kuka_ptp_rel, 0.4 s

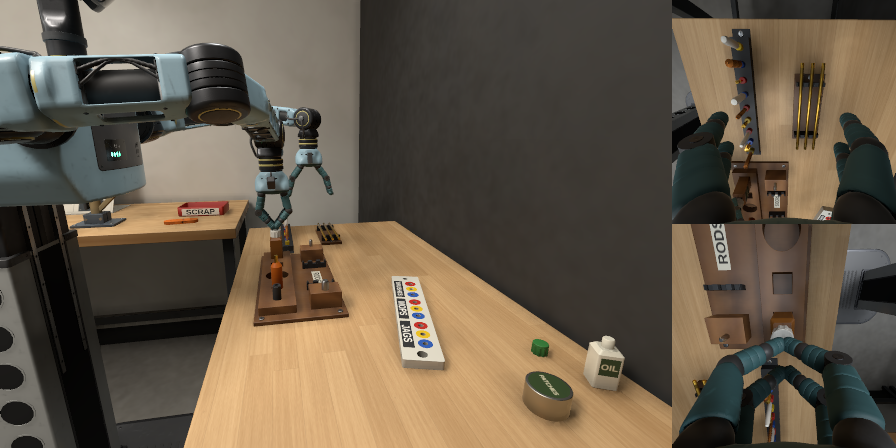R joints 97 0 -103 84 -82 78 82, 409 82 105, 1 -1 -100, -100 0 -1, 0, tips 18 -5 128, 19 5 128, -19 5 131, -19 -4 131. L joints 108 53 -113 88 -79 82 32, 520 304 153, 0 0 -100, 100 0 0, 112, tips 19 66 131, 19 -66 131, -19 -66 131, -19 66 131. Torso joints 672. Base. Camera 429 -747 309, 16 96 -25, 99 -17 -1

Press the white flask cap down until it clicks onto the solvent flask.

R: PTP_REL {A1 2.01, A2 0.73, A3 1.72, A4 1.29, A5 1.39, A6 1.81, A7 0.40}
L: PTP_REL {A1 0.29, A2 0.39, A3 -0.01, A4 0.79, A5 -0.16, A6 0.05, A7 0.42}
